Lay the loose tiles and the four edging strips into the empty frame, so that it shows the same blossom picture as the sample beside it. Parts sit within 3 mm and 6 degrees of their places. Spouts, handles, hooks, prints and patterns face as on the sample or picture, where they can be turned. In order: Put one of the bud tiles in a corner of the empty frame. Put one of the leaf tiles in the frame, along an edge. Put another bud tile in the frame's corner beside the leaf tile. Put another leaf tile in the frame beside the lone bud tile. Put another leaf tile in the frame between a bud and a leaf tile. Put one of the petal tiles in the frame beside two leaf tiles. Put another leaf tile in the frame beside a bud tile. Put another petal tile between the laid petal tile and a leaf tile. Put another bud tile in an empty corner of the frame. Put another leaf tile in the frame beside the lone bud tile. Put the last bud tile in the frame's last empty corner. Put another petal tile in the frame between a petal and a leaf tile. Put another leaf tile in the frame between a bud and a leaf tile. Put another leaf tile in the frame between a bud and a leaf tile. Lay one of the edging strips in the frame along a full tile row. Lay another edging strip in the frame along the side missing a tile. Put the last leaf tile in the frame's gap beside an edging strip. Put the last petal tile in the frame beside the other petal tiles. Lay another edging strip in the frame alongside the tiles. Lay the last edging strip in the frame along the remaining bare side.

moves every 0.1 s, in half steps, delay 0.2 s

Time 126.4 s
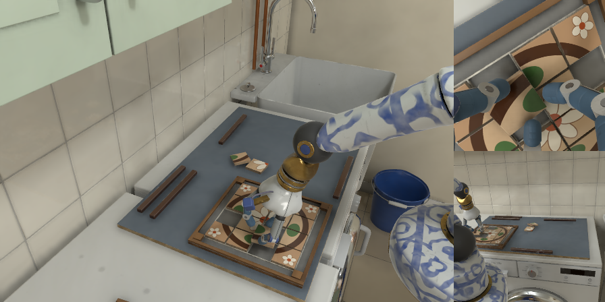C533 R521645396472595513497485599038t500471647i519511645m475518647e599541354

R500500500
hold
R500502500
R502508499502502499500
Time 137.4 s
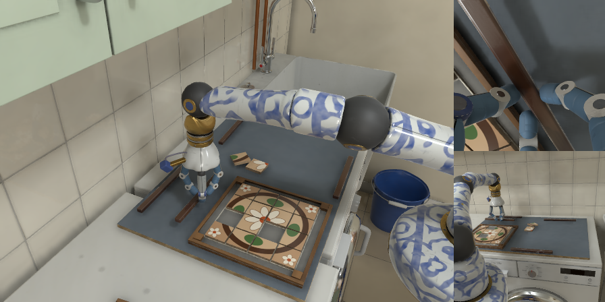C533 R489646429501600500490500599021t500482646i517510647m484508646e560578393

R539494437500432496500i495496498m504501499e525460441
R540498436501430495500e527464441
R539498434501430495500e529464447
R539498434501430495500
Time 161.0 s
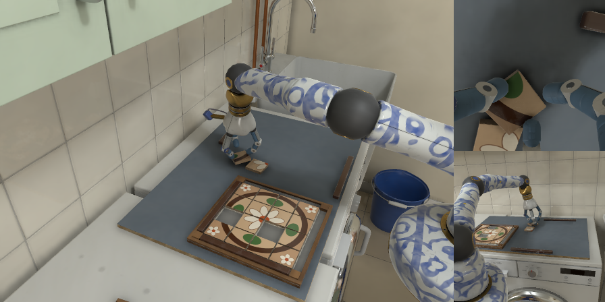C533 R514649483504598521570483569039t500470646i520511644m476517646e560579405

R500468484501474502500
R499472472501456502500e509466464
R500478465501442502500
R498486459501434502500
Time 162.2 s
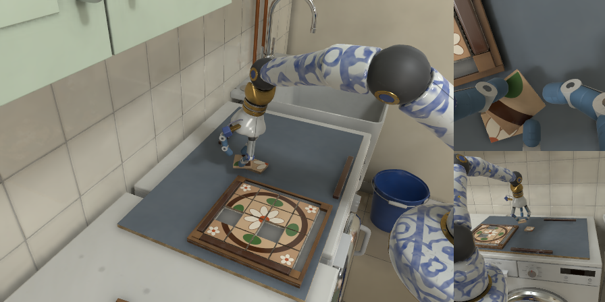C533 R512641462478597508465485592039t500469646i520511644m476517646e571555395

R496500458497426502500e511488519
R497498457498428501500e505494516
R497498457497428499500e503498517
R497498457497428499500e500502519
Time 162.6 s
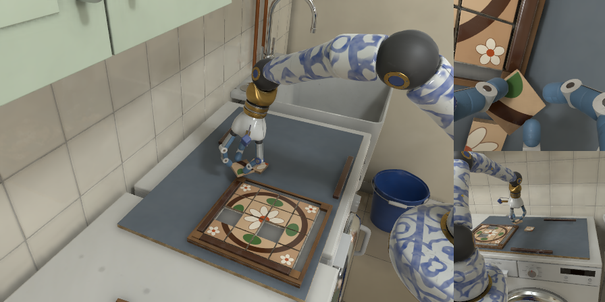C533 R511641453476597493422485561039t500469646i520511644m476517646e575551399

R496500458495428499500e494510518
R495500456495428499500
R495500456497428499500
R495500456497428499500
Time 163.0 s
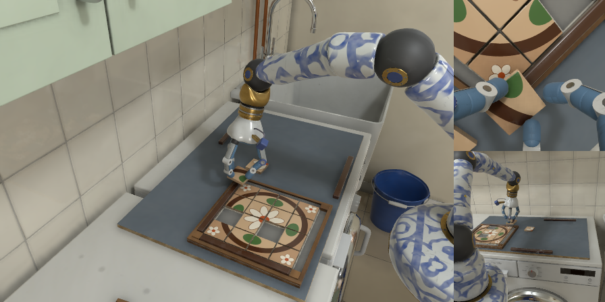C533 R510641443484597480402487514039t500469646i520511644m476517646e575551402

R496500455497426499500
R495500456498428497500
R495498454498428497500
R495500454498428497500e481526488
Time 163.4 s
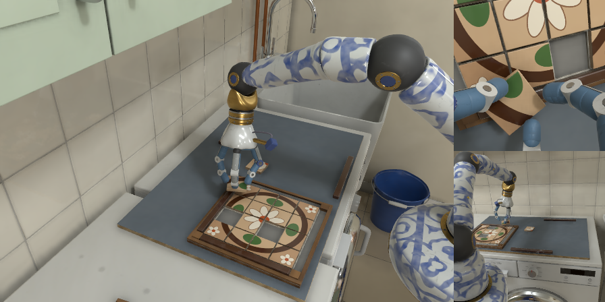C533 R510641434498596473409487461039t500469646i520511644m476517646e573554404

R495500454499428498500
R494502452501426497500
R495500454501428497500
R497504457501434497500
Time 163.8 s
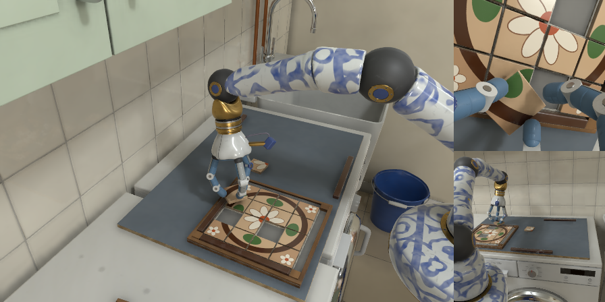C533 R509641424514596476441488420039t500469646i520511644m476517646e569559402

R497508464501444497500
R497514472499458498500
R497516480500472500500
R499510491500486500500
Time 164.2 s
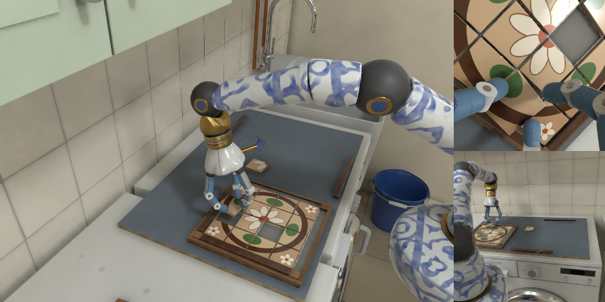C533 R508642416526595485483490402039t500470646i520511644m476517646e567563398

hold
hold
hold
R499506503499500498500
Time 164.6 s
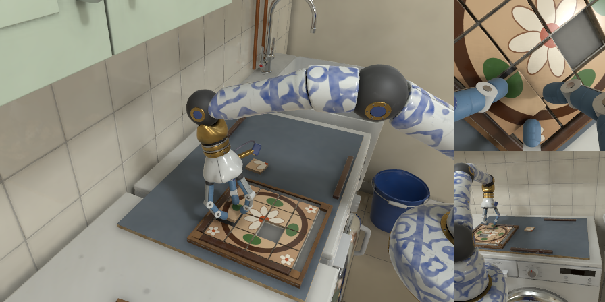C533 R508644414527595487492489401039t500470646i520511644m476517646e566565397

R498514504496498498500
R496516505
R498510504
R500506500
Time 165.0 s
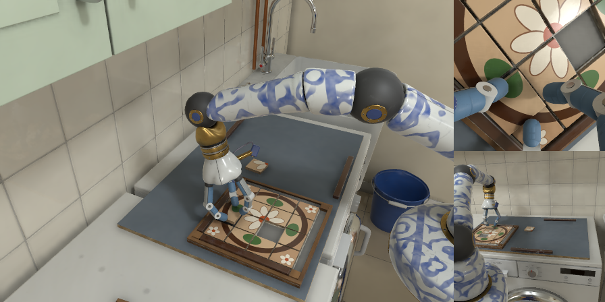C533 R508646415528595486493488401039t500470646i520511644m476517646e565566398

R502504499
R500502500t500503499i503502501m502496499
Rt500498500i508505502m497499500
Rt500494500i511507502m493501500
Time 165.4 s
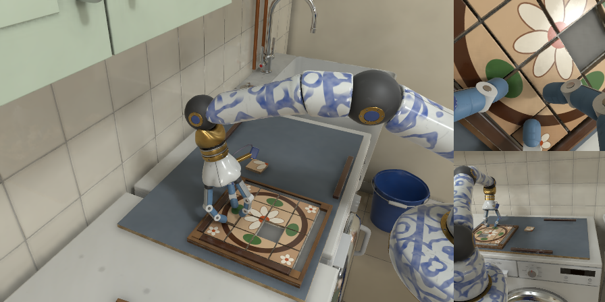C533 R507648415528595486493488401039t500470646i520511644m476517646e564568398

Ri510505502m493502500
Ri506503501
hold
Rm499500500
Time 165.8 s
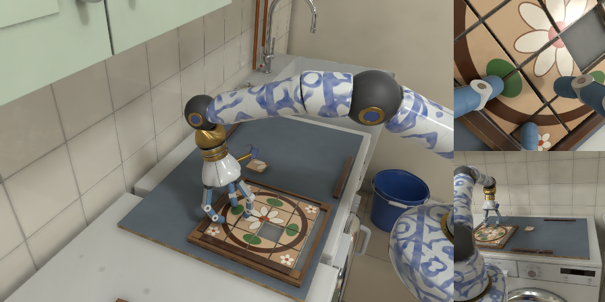C533 R507648415528595486493488401054t500464646i530517646m470518646e564568398

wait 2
R500496500
R500490500
R502486499
R502484499
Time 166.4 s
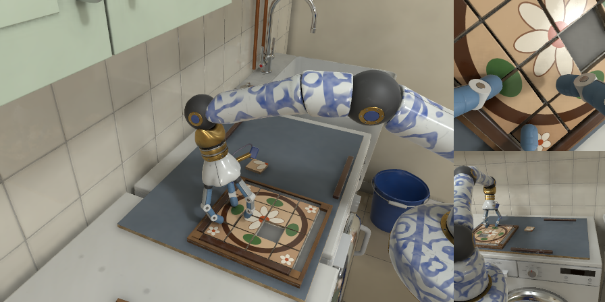C533 R507647415528595486493488401057t500464646i531518647m468518646e564568398

R500486500500512500500
R498490501500526500500e502498499
R496492500498544501500
R495494499498560501500
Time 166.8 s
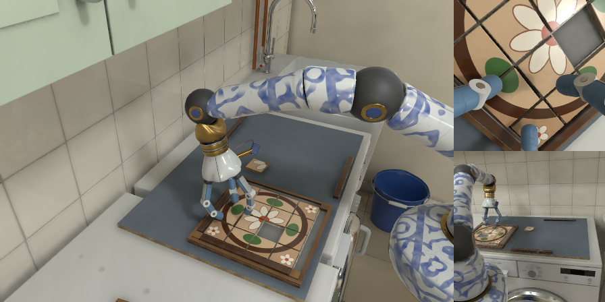C533 R507644415527595484487488402057t500464646i531518647m468518646e565566399

R496496500498570501500
R496498500499572503500
R495498499499574503500
R495498499499574503500e518466484
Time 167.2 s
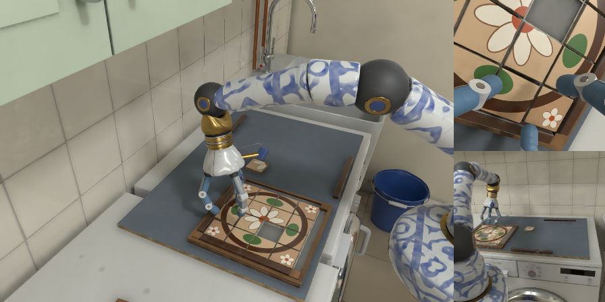C533 R506644414517595474445487417057t500464646i531518647m468518646e567563399

R495500499501574502500
R495500499501574502500
R496500498501568502500
R497504499501560502500
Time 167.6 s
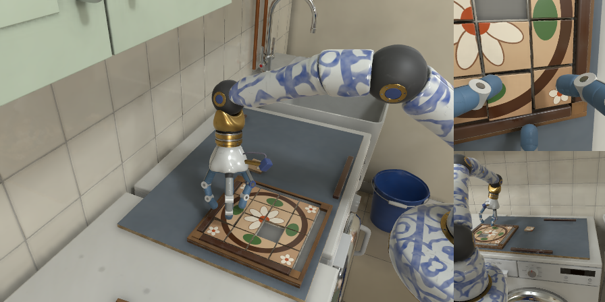C533 R504644413499595470410486458057t500464646i531518647m468518646e571556396

R497508499501544502500
R497510499501528502500
R500512500500514500500
R500512500
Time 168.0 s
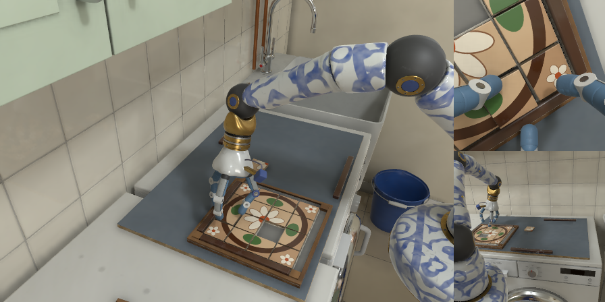C533 R503645413486595473401485495057t500464646i531518647m468518646e575551393

R500510500
R502508499
R503504498
R505500497
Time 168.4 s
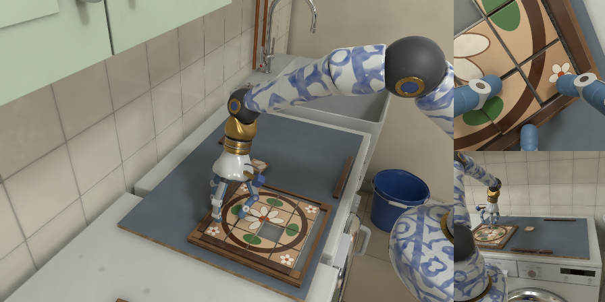C533 R503647413486595474401485499057t500464646i531518647m468518646e574551392

R507500496e503498489
R507500496
hold
R502500499
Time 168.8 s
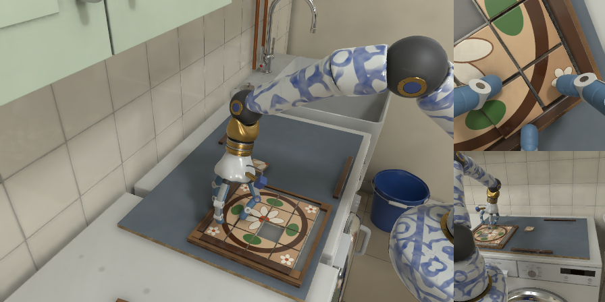C533 R504648413486595474401485499057t500464646i531518647m468518646e575551391

R502500499
hold
R497498502
R493498504
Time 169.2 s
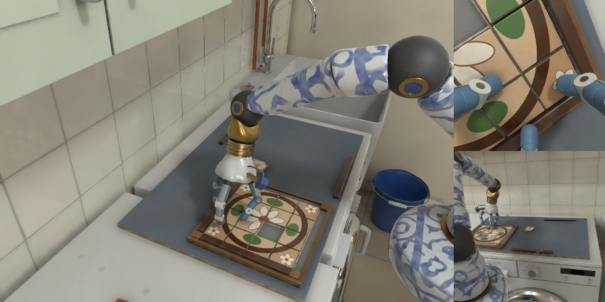C533 R505648412486595474401485499057t500464646i531518647m468518646e575551391

hold
hold
hold
R500492500
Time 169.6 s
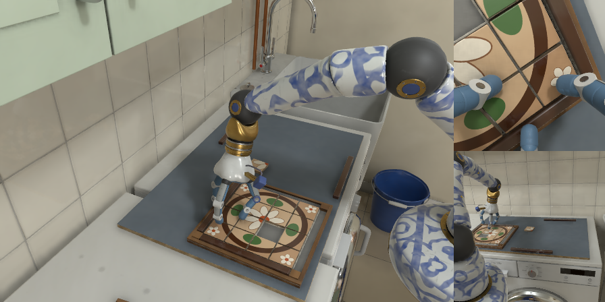C533 R504648413486595474401485499057t500464646i531518647m468518646e574551391

R500486500
R500478500
R502472503
R508468521
R516468542500502500500
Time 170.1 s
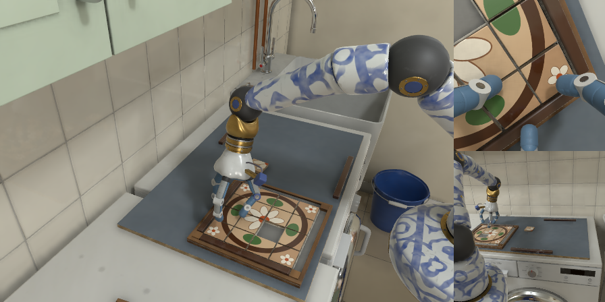C533 R504645413486595474401485499057t500464646i531518647m468518646e575550391

R525476572500504500500
R535482596500504500500
R540488612500506500500e501502548
R543494617500506500500
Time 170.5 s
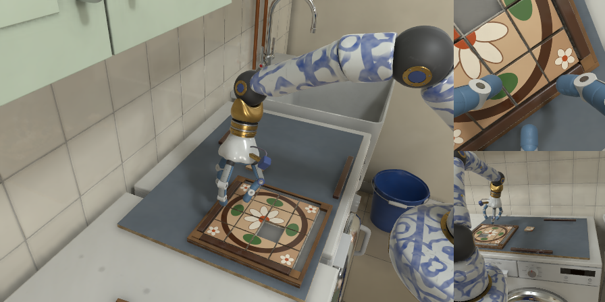C533 R507639421485595474401485501057t500464646i531518647m468518646e578547395

R543500617501506497500
R543504617501506497500
R539514610500506500500
R534528594e492530556
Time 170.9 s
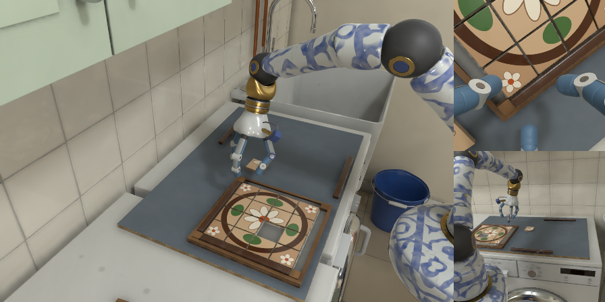C533 R516637445484595474401485505057t500464646i531518647m468518646e578548406

R526546571500502500500
R515556545502502499500
R509538523
R504512507
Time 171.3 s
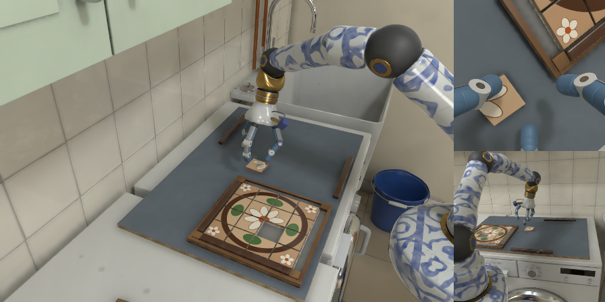C533 R524643465484595474401485508057t500464646i531518647m468518646e577554419

hold
hold
R496506498
R495514496
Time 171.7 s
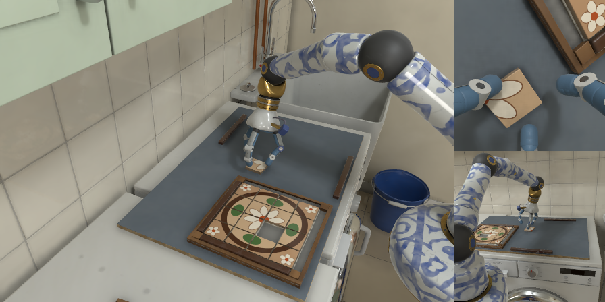C533 R525648468484595475401486508057t500464646i531518647m468518646e576557421

R495516496498498501500
R497512499t500502500i498499500m502499500
R500506500t500508500i493496500m507496500
Rt500501500i498499500m501499500
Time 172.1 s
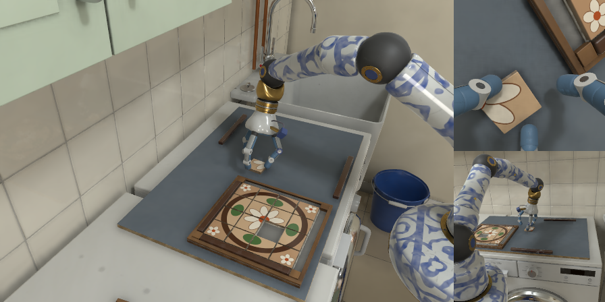C533 R524651468484595474401485508057t500464646i531518647m468518646e575558421

R499502498t500504499i494497498m506497499
Rt500506499i493496498m508496498
Ri493496498
Rt500505499
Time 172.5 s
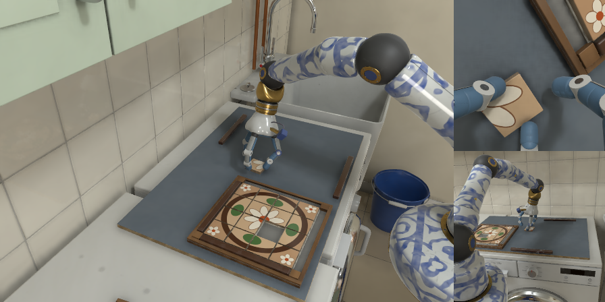C533 R524651468484595474401485507048t500467646i527516646m472516646e575559422

Rm505495498
hold
R500500500
R500496500
R500490500
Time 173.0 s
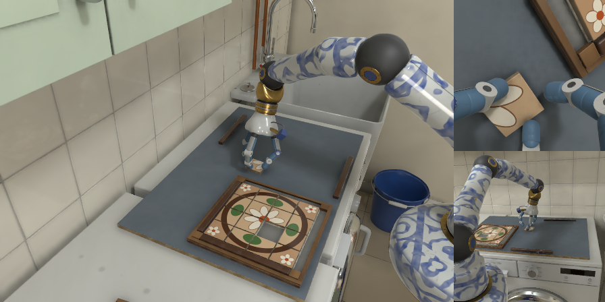C533 R524651468484595474401485507040t500470646i521512644m474517646e575559422

R500484500
R501478497500498500500
R502472485500488500500
R504468467500476500500
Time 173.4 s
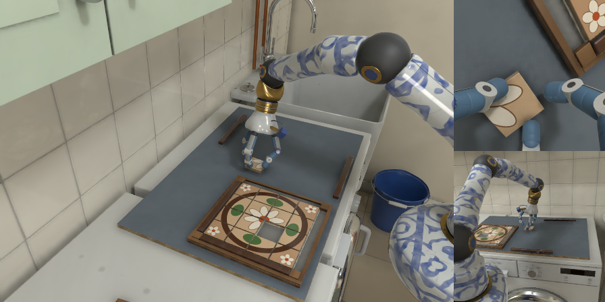C533 R524650468484595474401485507040t500470646i521512644m475517646e576558422

R507472442500460500500
R509480422500446500500e504478460
R508490409500436500500
R508496406499434498500
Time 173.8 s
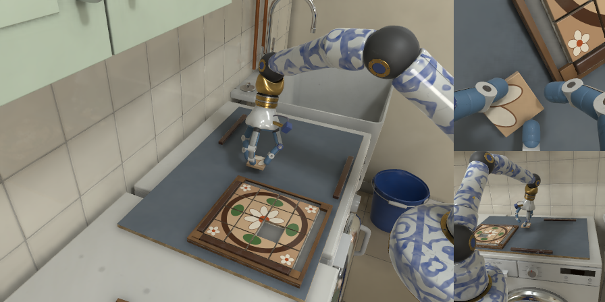C533 R525644461488595472402485491040t500470646i520512644m475517646e577553418

R510498405499432498500
R511500402499432498500
R510500400499432498500
R509498403497432499500e501488452
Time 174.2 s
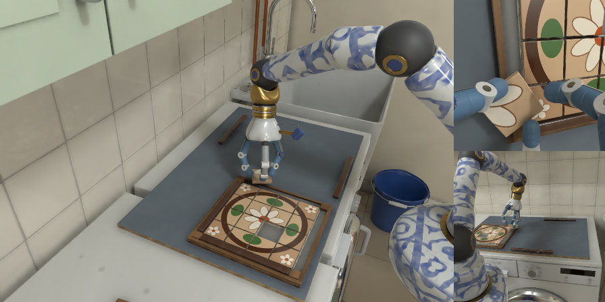C533 R527643441503595469417485446040t500470646i520512644m475517646e578549409

R512500404499432498500
R512500404499434498500
R510502409499438498500
R508506420499446498500
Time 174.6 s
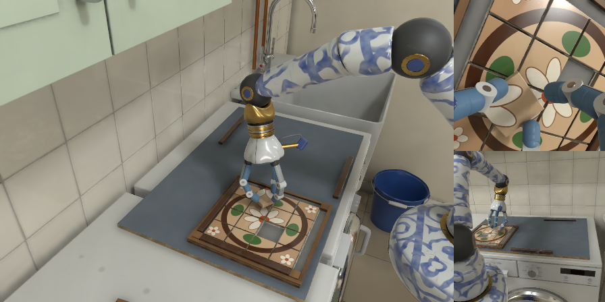C533 R529643420518595474454485413040t500470646i520512644m475517646e579546398

R506510440499460498500
R503510463499474498500
R501506483
hold
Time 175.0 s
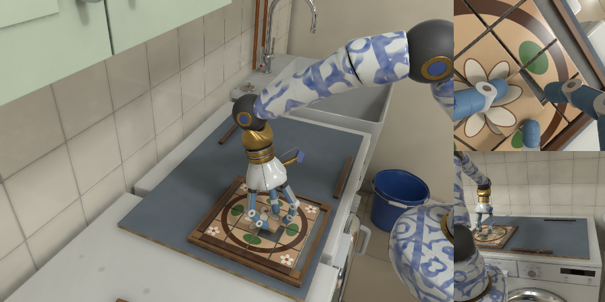C533 R531644404528595483491485402040t500470646i520512644m475517646e580545391

R501500502500500500500
R501500502
hold
R501506502501498502500
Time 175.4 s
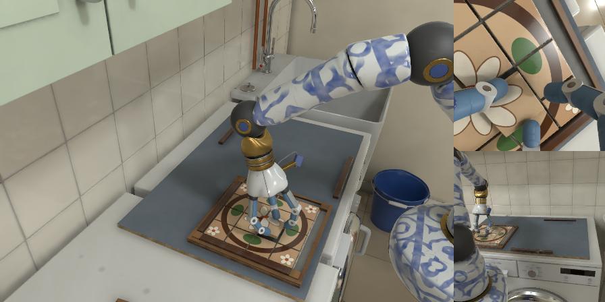C533 R531645402529594484497485401040t500470646i520512644m475517646e580545390

R501512502
R501514502501498502500
R501512502501498502500
R500508500
hold
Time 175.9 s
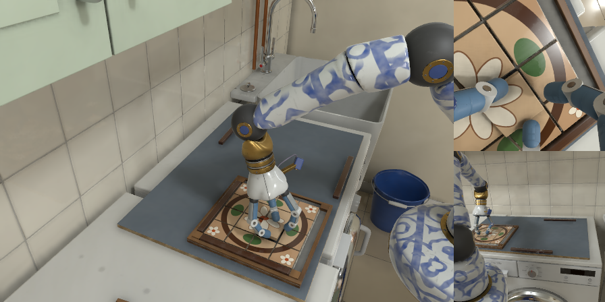C533 R531647402528595485498485401040t500470646i520512644m475517646e579545390

Rt500501500i503501501m502497499
R503500501t500497500i507504502m497499500
Rt500494500i510506502m494501500
R500500500i509505502m493502501
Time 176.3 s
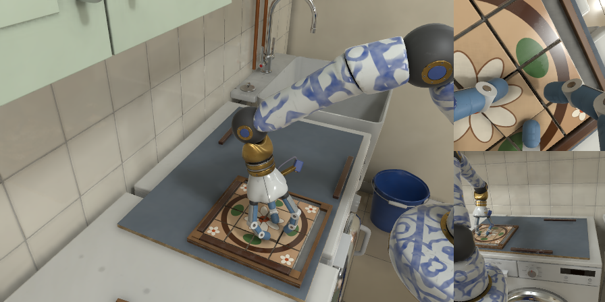C533 R531648402528595486499485401040t500469646i521512644m475517646e579546390

hold
Ri503502500m498501500
hold
hold
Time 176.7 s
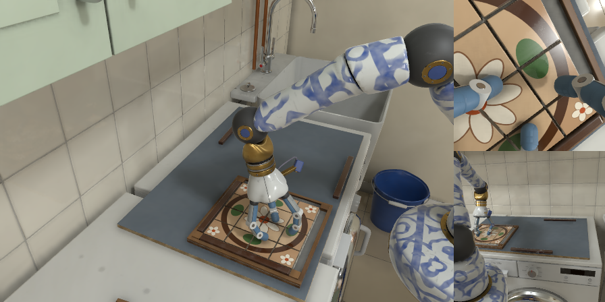C533 R531648402528595486499485401055t500464646i531517647m469518646e579546390

Rm499501501
hold
R500498500
R500494500
R500488500m498501500
R500478500m499500500
R504470502t500502500i498499500m503498499
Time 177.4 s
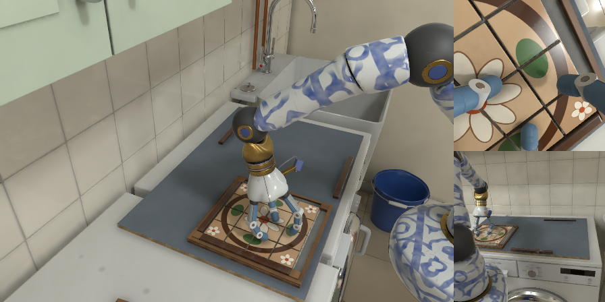C533 R531648402528595486499485401057t500464646i532518646m469518647e579545390

R514468515501506502500t500507501i493496500m507496500e521480499
R528470530502516503500t500501500i498499499m502499499e530472503
R547474554504526507500t500504499i494496498m506497498e545460512
R564480571505534509500t500503500i497498500m503498500
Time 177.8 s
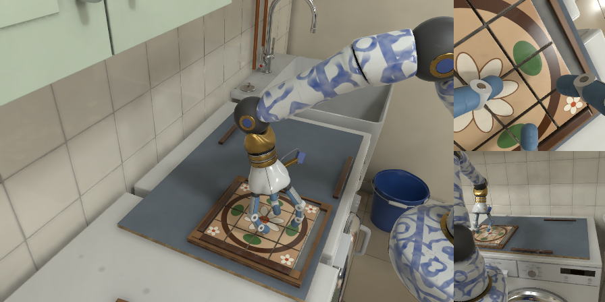C533 R533642403527595485497486401052t500466646i530517646m470517647e582542390

R575488581508540509500
R578496586510542508500t500503500i498499501m502499501
R579498588510544508500t500501500i499500500m501500500
R579498588511544507500t500505498i495497498m506497498
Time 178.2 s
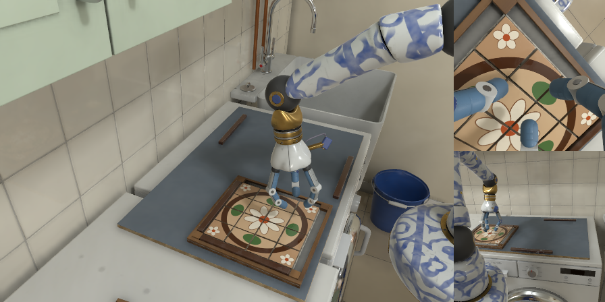C533 R545638417518597484475488404043t500470646i525514646m475515646e594533394

R578498586513542506500t500499500i499500500m501500500
R577500584513542506500t500503499i496498499m504498499e540482511
R578500586513542506500t500503500i495497499m505497499
R577500584514542503500t500504499m505497498
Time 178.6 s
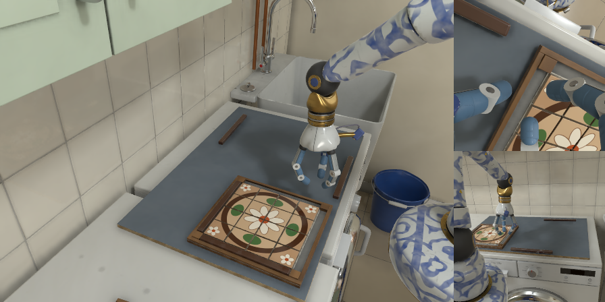C533 R562638435507599487446493416036t500473645i522513645m478513645e605527399

R572504580513540502500t500498501i502501501m498501501
R561510570512534500500t500498501
R546518552509526499500
R530522533507516500500i502501501
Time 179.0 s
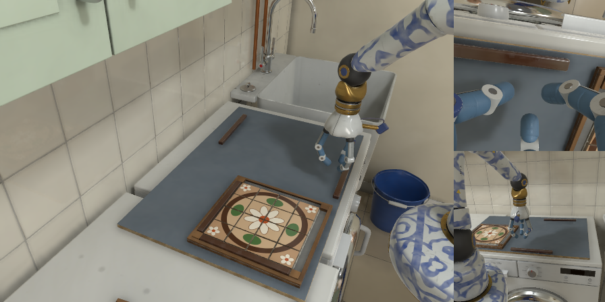C533 R578639452500600495423497436029t500475645i519511645m482511645e612525402

R514514515504508500500
R503504505
hold
hold
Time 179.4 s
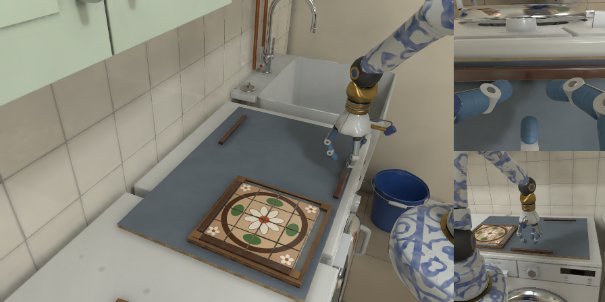C533 R585642460499600499415499447036t500473646i523513646m478513646e610526405

R499506498502534499500
R501512497502570499500e474510488
R500520496500592500500e463514485
R500524496500600500500e457518487
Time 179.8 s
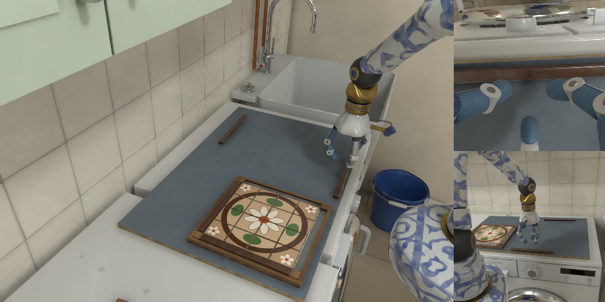C533 R585643460500600500411500455036t500473646i523513647m478513646e609526405

R501526497500596500500
R501526497500586500500
R502528499500554500500
R500530500t500502500i498499500m502499500
